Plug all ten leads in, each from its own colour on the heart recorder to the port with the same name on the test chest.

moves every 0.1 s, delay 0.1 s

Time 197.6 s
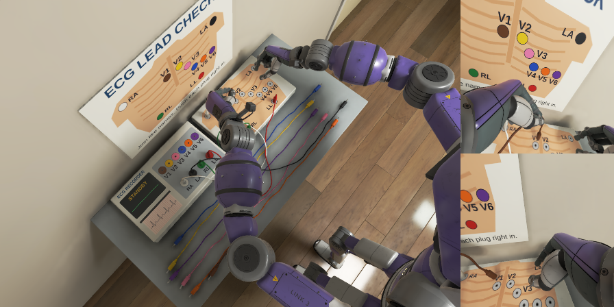C574 R522737392448582474455500590011t515529624i515566626m507543574r490540566e624684350 L496718365535562571590500456000t515460625i516447626m506455562r490457555e508686245

hold
hold
hold
hold
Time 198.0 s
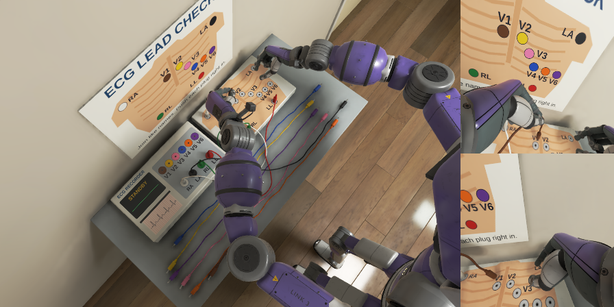C574 R522737392448582474455500590011t515529624i515566626m507543574r490540566e624684350 L496718365535562571590500456000t515460625i516447626m506455562r490457555e508686245

hold
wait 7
R496501497501499500500t500501500i500499500
R491502493503497499500t500507498i501494498m500500499r500500499
R484503487506495499500t500503499i500498499m499500500r500499500e490499499
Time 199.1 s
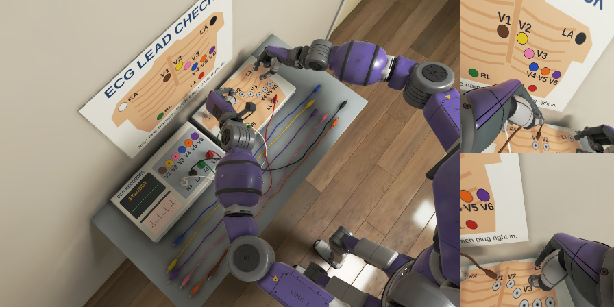C574 R521737392449582475455499589011t515529624i515566626m507543574r490540566e623685350 L496718365535562571590500456000t515460625i516447626m506455562r490457555e508686245

R478504483508494498500t501508498i501492498m500500498r500500498e485499498
R475505480509493498500t501512496i502488496m500500497r500500497e482502496
R474505480510492498500t502517494i503484494
R476505481509493498500t499492503i498509503m500500502r500500502
